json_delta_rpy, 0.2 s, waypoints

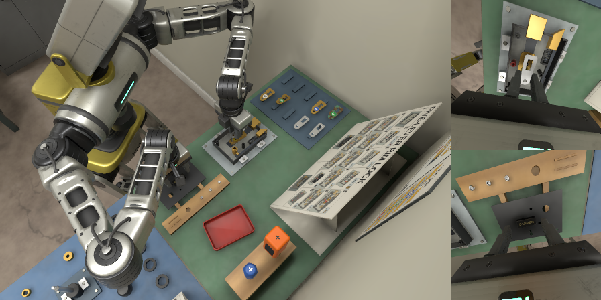R 249 -107 51, 0 0 -100, -49 -87 0, 61. L 373 86 56, 5 -3 -100, 87 -49 6, 20. Base. Camera 551 -396 896, -20 43 -88, 95 31 -6

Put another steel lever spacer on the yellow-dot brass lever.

{"right": {"position": {"x": 0.5, "y": 0.8, "z": 0.3}, "rotation": {"roll": 0.1, "pitch": 0.3, "yaw": 0.0}}, "left": {"position": {"x": -3.7, "y": -3.9, "z": -11.0}, "rotation": {"roll": -0.3, "pitch": 0.2, "yaw": 0.0}, "grip": 0.15}}
